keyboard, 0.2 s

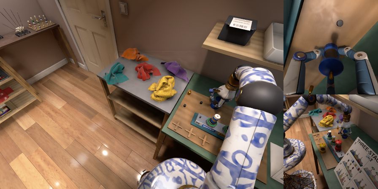R 478 633 441, 0 100 0, 51 0 86, 43, tips 0 -29 146, 26 15 146, -26 15 146. Base. Camera 682, 0 78 63, 100 0 0

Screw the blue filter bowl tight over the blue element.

> x15
